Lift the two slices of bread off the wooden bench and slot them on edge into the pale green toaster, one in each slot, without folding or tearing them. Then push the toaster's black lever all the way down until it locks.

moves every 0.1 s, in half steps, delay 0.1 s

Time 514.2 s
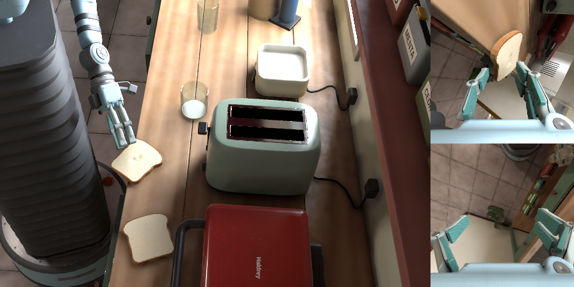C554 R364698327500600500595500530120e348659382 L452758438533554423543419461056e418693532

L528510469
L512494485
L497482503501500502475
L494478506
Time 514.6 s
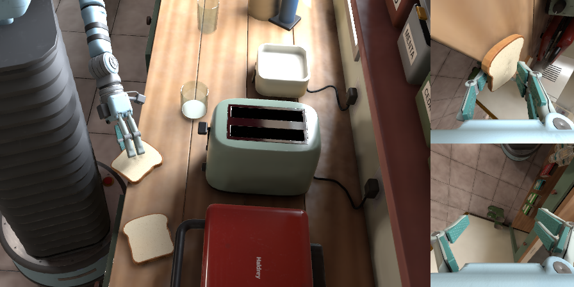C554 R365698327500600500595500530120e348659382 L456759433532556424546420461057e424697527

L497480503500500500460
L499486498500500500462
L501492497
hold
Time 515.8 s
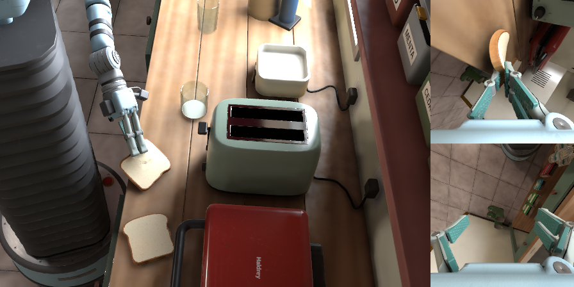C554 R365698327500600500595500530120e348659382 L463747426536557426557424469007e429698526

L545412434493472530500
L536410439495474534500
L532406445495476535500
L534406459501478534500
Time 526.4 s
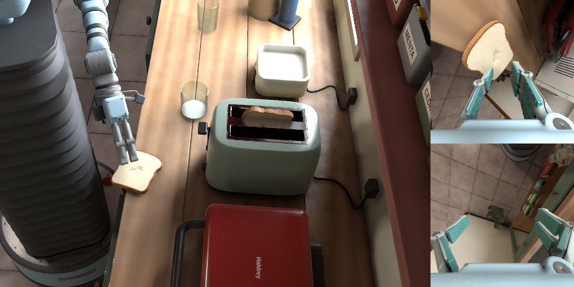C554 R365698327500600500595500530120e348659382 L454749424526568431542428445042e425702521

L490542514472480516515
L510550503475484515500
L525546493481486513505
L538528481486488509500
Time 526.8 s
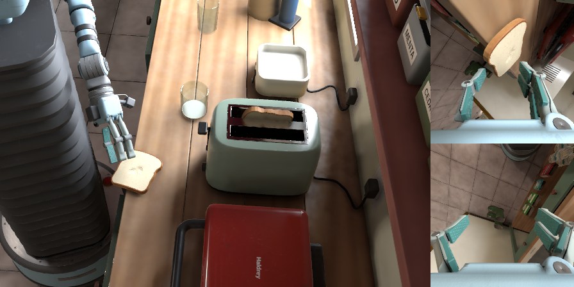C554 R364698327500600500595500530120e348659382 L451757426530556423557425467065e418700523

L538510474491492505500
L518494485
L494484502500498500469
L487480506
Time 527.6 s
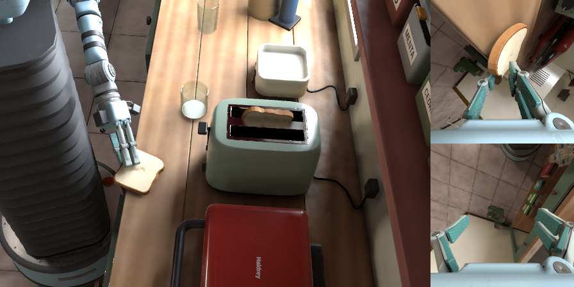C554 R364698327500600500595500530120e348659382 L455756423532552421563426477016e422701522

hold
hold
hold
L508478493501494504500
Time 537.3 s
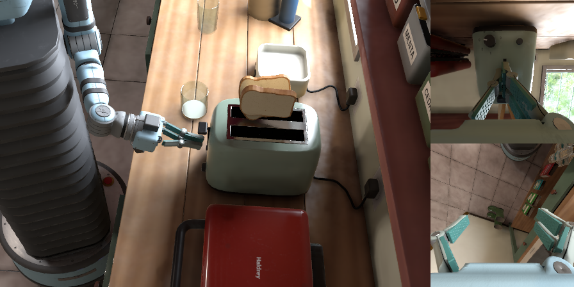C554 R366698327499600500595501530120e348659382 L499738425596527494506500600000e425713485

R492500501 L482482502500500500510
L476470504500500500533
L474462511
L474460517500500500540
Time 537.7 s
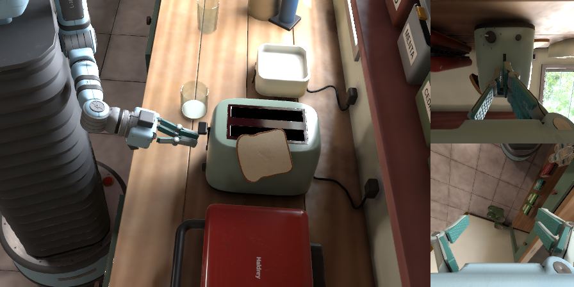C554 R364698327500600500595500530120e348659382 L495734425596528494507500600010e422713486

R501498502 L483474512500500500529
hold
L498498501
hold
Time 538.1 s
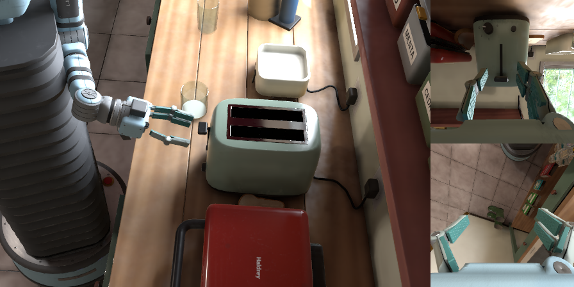C554 R365697327500600500595500530120e348659382 L491729428596528493507500600057e417712488

hold
hold
R500502500
R500510500e500510500 L501510502e499510498
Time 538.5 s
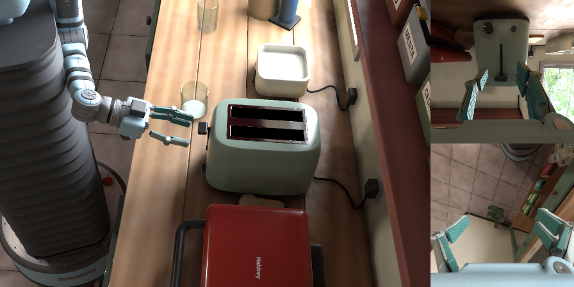C554 R365698327500600500595500530120e348659382 L491729427596528494507500600057e417712488

R500526500e500526500 L500526500e499526498
R500540500e500542500 L500540500e499540498
R500544500e500546500 L500544500e499546498
R500538500e500542500 L500538500e497546499
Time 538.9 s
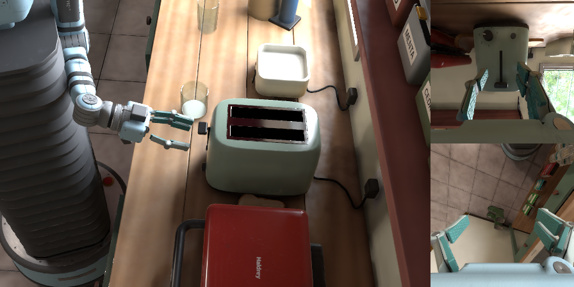C554 R365703327500600500595500530120e348664382 L491734428596528494507500600057e417717488

R500524500e500528500 L500524500e497532499
hold
hold
hold
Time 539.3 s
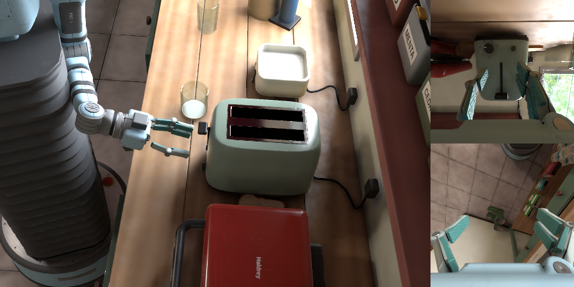C554 R365709327500600500595500530120e348670382 L492740427596528494507500600057e417724488

hold
hold
L502502489513506500508
L504504475527514499500
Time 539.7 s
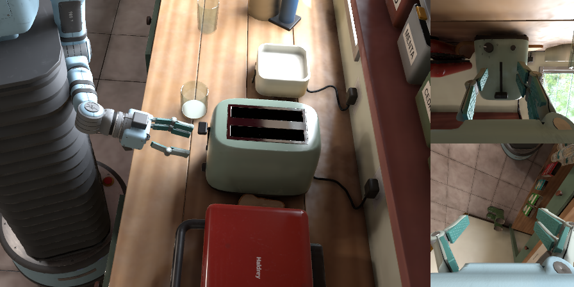C554 R365709327500600500595500530120e348670382 L491740428596528494507500600057e417724488

L505506465537520498500
L505506458544524500486
L505506454549528500500
L505506454549528500479
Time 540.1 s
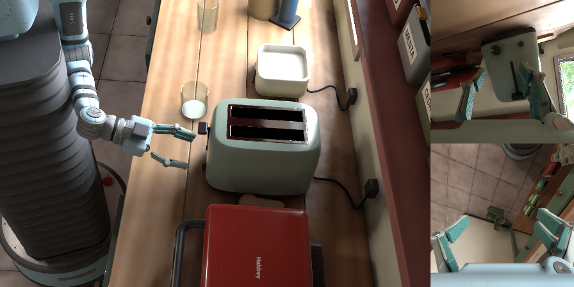C554 R365709327500600500595500530120e348670382 L493741420595529488520473594064e419724484

L505508454549528500500
L505506454549528500493
L503506454547528501500
L505508454549528500493
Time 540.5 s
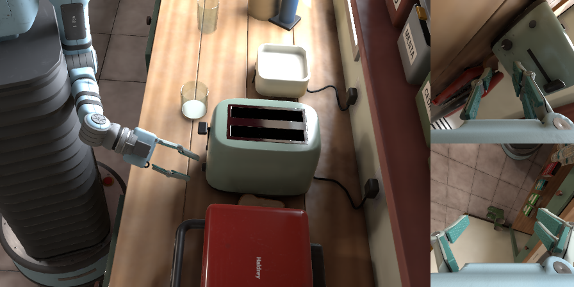C554 R365709327500600500595500530120e348670382 L494742410592535481537441572036e423724478

L511508458548524498500
L515508463548522498496
L526510470549516496500
L536514477548510492500
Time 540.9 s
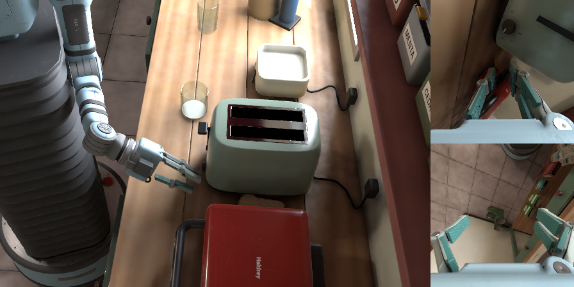C554 R365709327500600500595500530120e348670382 L496744400589542479546420537025e428724470

L550516485546504486500
L561516494547500484500
L567516498547496482500
L564516501544494481497
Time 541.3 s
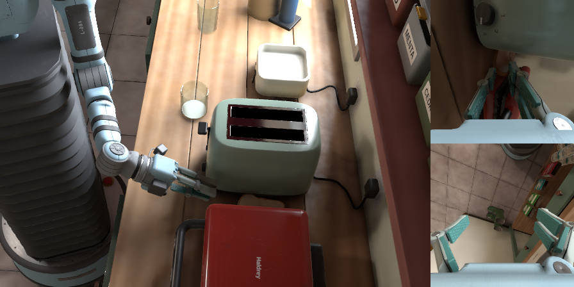C554 R365709327500600500595500530120e348670382 L507748397592538491539408504025e436721459

L555514500538494483500
L542510500530496488500
L522504501515498495500
hold
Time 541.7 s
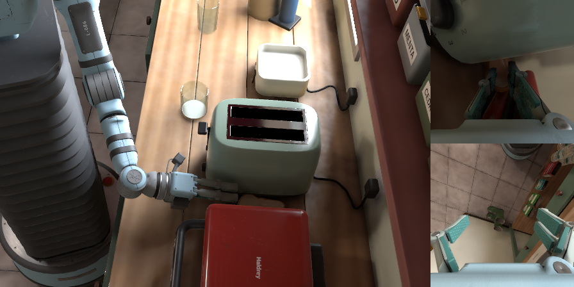C554 R365709327500600500595500530120e348670382 L520751396596526505527406477022e444714446

L500500500
hold
hold
hold
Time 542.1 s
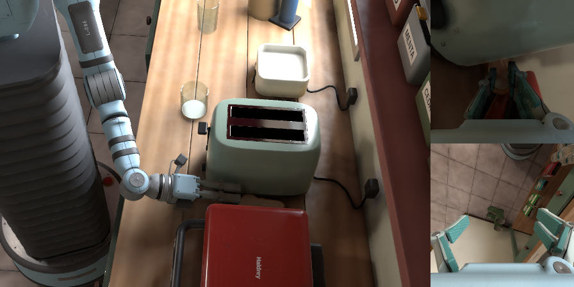C554 R364709327500600500595500530120e348670382 L520751396596526505526407476022e445713445

L515502501
L530502502
L535502503
L532504502
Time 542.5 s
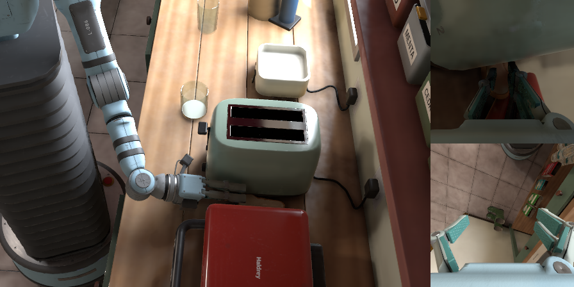C554 R365709327500600500595500530120e348670382 L525751397596526506526407476022e447712444

L520516502
L504526499
L489518498
L477506500
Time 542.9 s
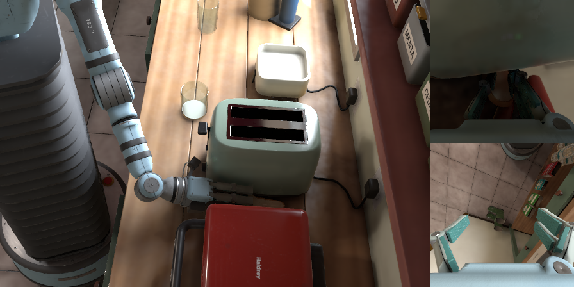C554 R365709327500600500595500530120e348670382 L528755397597525505526406476022e451707440

L465502502
L454500501
L448500503
L448502503501500502500
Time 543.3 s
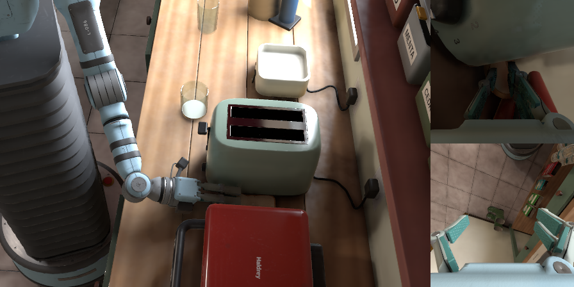C554 R365709327500600500595500530120e348670382 L520755397596526505527407476022e446711443

L446502502499504504500
L446500504497508510500
L443500507495512516500
L444500509494516521500
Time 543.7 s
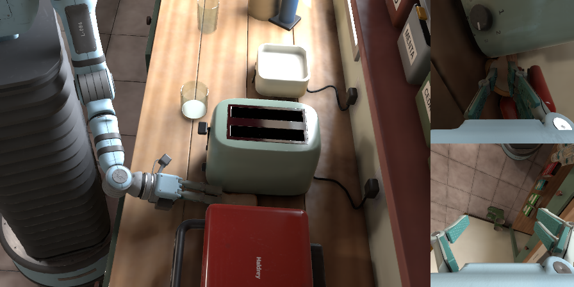C554 R365709327500600500595500530120e348670382 L508755397595532501531408476022e438717450

L443500511493520523500
L444500511494522525500
L447500512495524527500
L449500511496526527500
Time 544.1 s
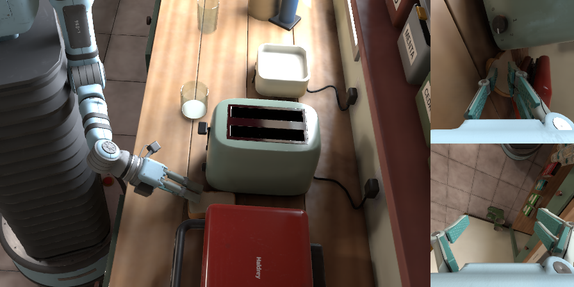C554 R365709327500600500595500530120e348670382 L496755400586549485545414475022e430723464

L450502513496530527500
L451502512498530526500
L461500509500524523500
L471500508500518517500
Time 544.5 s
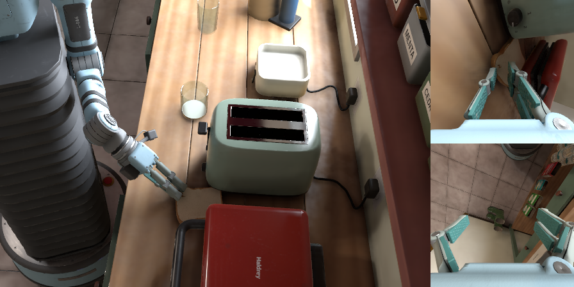C554 R365709327500600500595500530120e348670382 L485755402570564468554423466022e427725477

L484500503499510509500
R500500500
hold
hold
L506484500500500500503
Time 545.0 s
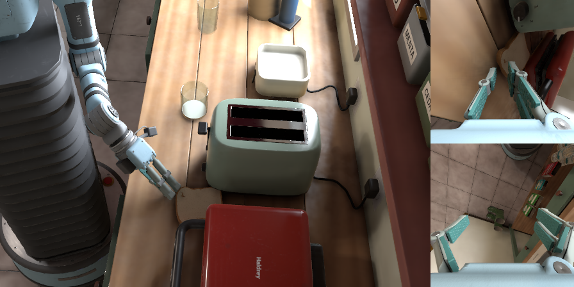C554 R365709327500600500595500530120e348670382 L482755403564568463557426463022e428725481

L516472497500498500504
L533472486498490501500
L552478478497480499500
L567488475497470497500
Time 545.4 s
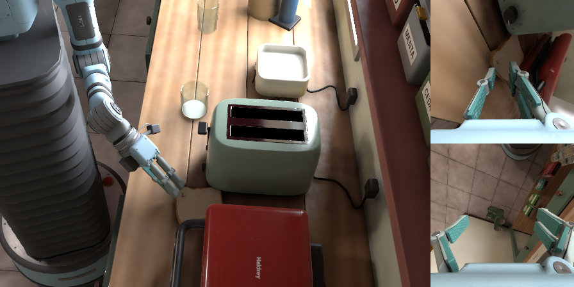C554 R364709327500600500595500530120e348670382 L486751402565568465558426465026e432725478

L571496473497464497500
L564498476497468497500
L545496483497476499500
L525496492497486499500
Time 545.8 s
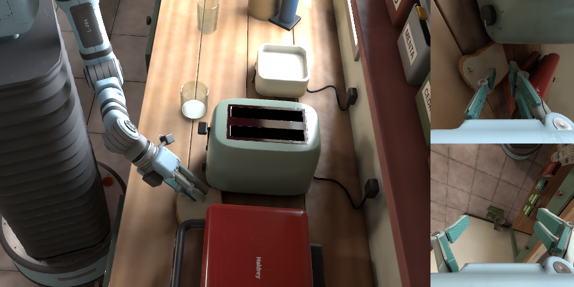C554 R365709327500600500595500530120e348670382 L501750396573566480563425481026e441721464

hold
hold
hold
L500522500
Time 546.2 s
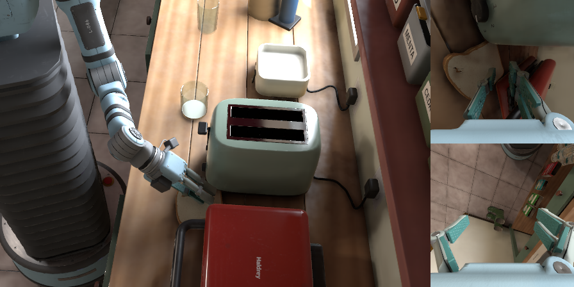C554 R365709327500600500595500530120e348670382 L504749395574565484564424486026e443720461

L498540501
L489530504500508500500
L474510509500516500500
L456502515500526500500
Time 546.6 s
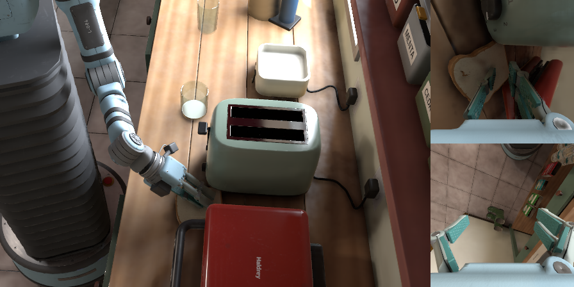C554 R365709327500600500595500530120e348670382 L503755395574565482563424484026e442721462

L444502517500532500500
L441502518500534500500
L437502519501538502500
L439502519501538502500
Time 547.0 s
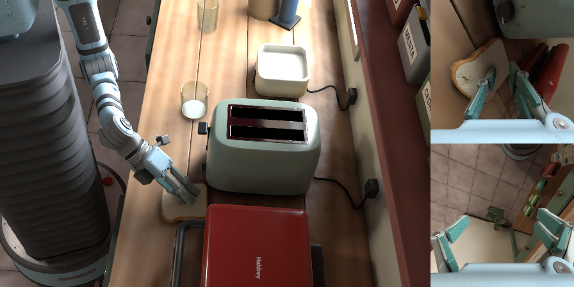C554 R364709327500600500595500530120e348670382 L492755398568565467558424471026e435724475

L441502518500536500500
L439502519500536500500
L437502519501538502500
L437502519501538502500
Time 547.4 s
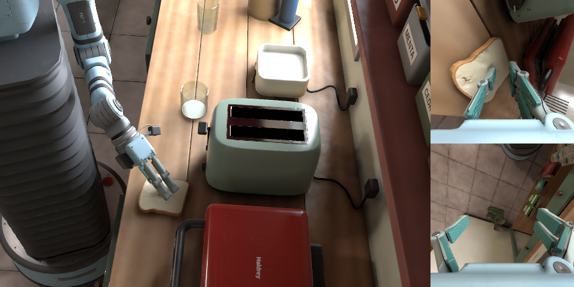C554 R365709327500600500595500530120e348670382 L479755402557565450548424456026e429724489

L441502518498536501500
L444502517498532501500
L454502514501528502500
L473502507501518502500
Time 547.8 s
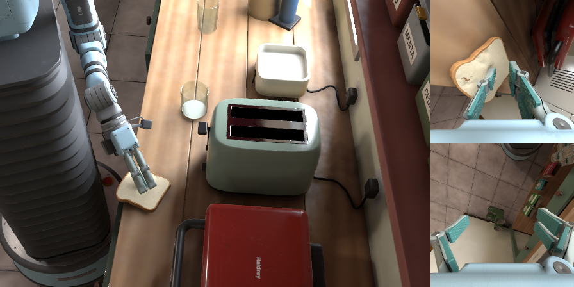C554 R365709327500600500595500530120e348670382 L466755407542565437535424445026e425722501

hold
hold
L500500500
hold
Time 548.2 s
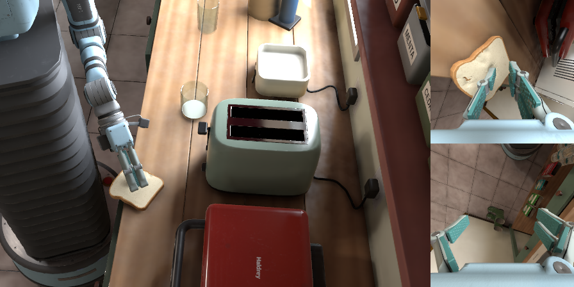C554 R365709327500600500595500530120e348670382 L463755407537565434531424443026e425721503

L498500501500506500500
L498500501500512500500
L498500501500514500500
L497498503501514502500
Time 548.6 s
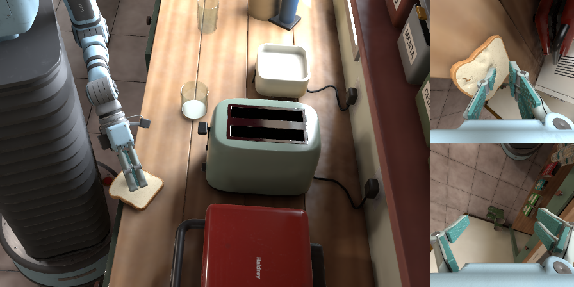C554 R364709327500600500595500530120e348670382 L463755407534565432528424441026e428721504

L489484510497508503500
L477470520491502505500
L455474543483498512500
L440490559474496517515
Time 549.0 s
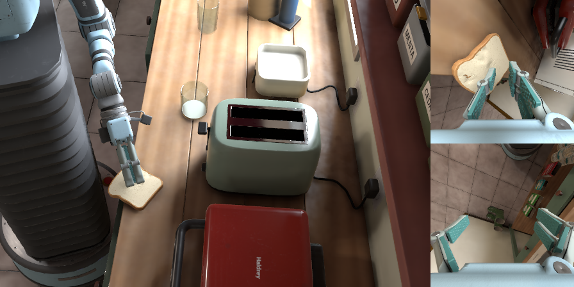C554 R365709327500600500595500530120e348670382 L460752410528564429526423442026e430719509

L449514554472496518500
L467534539472496518525
L495546510476496517500
L518546485483496512505
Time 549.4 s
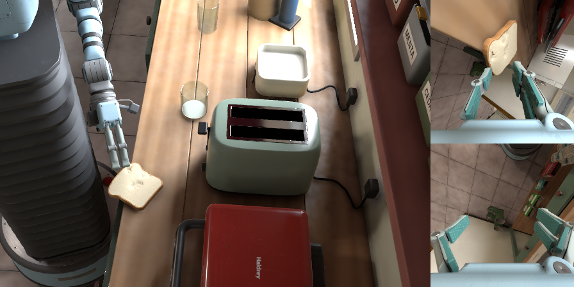C554 R364709327500600500595500530120e348670382 L450754420523552418538418458051e421711524

L532530470490498508500
L533510466496500506500
L516492480499500503500
L497482499500500500476
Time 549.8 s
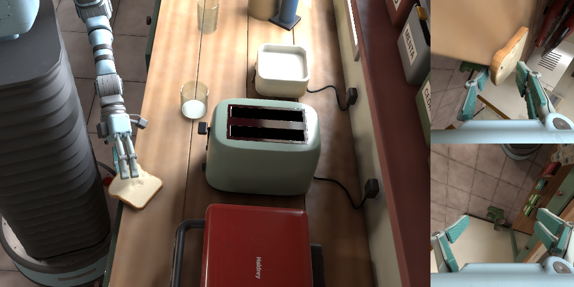C554 R365709327500600500595500530120e348670382 L455761415521546414544417467055e429714520

L493480504
L496480501500500500460
L499486498500500500462
L501494497
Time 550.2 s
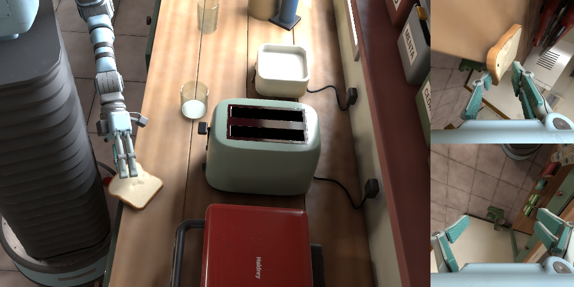C554 R364709327500600500595500530120e348670382 L455756415521546414545417467029e429713521

hold
hold
hold
L502484489501494508500
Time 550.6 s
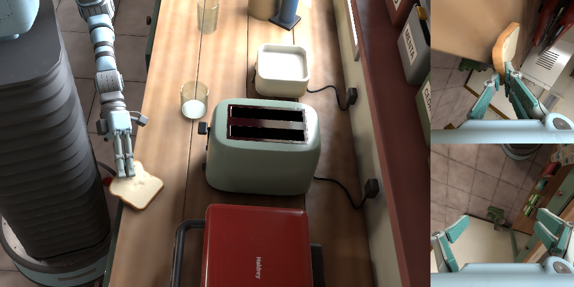C554 R365709327500600500595500530120e348670382 L455756415521546414545417467007e429713521

L507464472500488519500
L516444454500484530500
L525426445501478540500
L534420446502474544500
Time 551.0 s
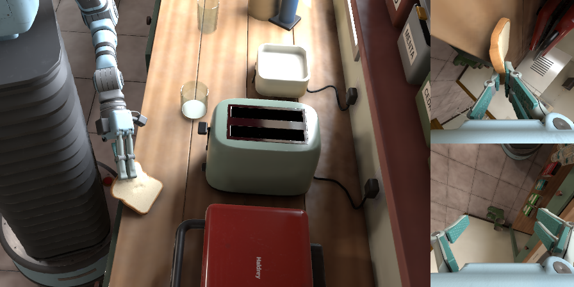C554 R364709327500600500595500530120e348670382 L457746407521550416562427472007e432716516

L542420450500472542500
L554418454502470542500
L562420464503468539500
L572422475503462533500
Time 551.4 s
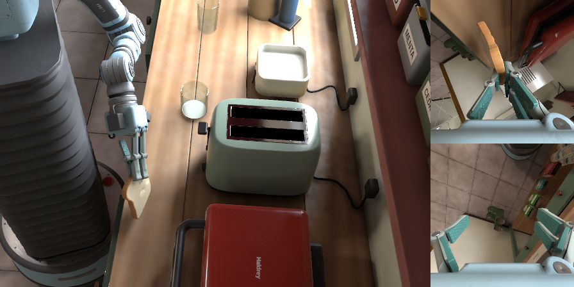C554 R364709327500600500595500530120e348670382 L468728397521558421586451487007e451718500

L579422484503460527500
L585422494501458523500
L588424504503454520500
L587426514500452517500
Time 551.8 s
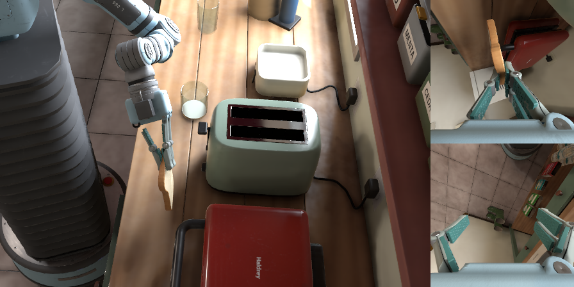C554 R365709327500600500595500530120e348670382 L485711394531565431594471514007e475707485

L587426521497450516500
L586430528496450514500
L581432532494450515500
L578434537492450513500
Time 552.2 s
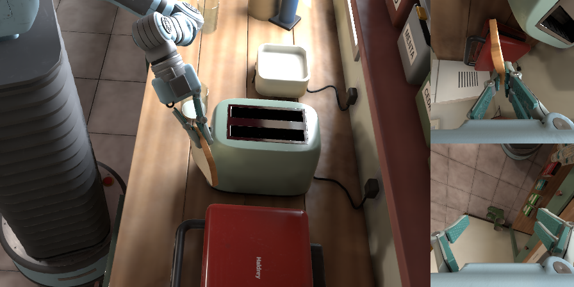C554 R365709327500600500595500530120e348670382 L504695399545569444586483549007e489692479

L573442541490450514500
L567450541490450514500
L563454542489452512500
L559466543488452515500
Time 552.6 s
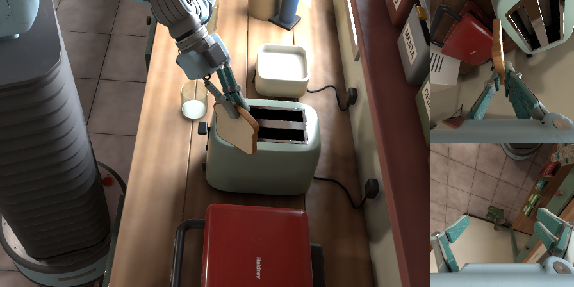C554 R365709327500600500595500530120e348670382 L520682408556572458563497578007e496678479

L557476544487452517500
L556494540489452517500
L552512535491454516500
L542530524494462515500
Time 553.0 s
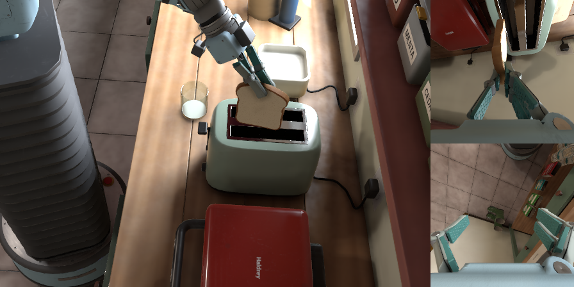C554 R365709327500600500595500530120e348670382 L533678417558576472531511594007e498671480

L528536514499474511500
L513524506502486506500
L503510501
hold
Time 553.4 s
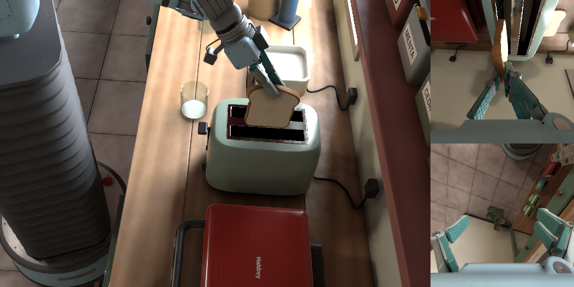C554 R365709327500600500595500530120e348670382 L538683420556580480514514598007e498673479

hold
hold
hold
hold
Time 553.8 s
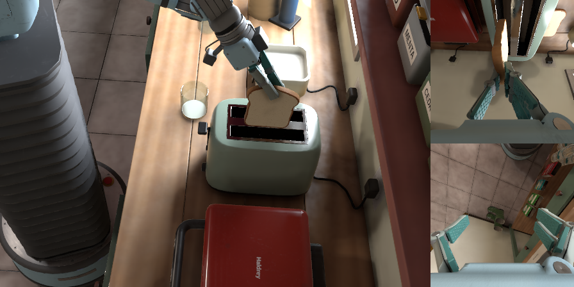C554 R365709327500600500595500530120e348670382 L538683420557580481514514598007e498673478

hold
hold
L499504498500504500500
L499510496500508500500
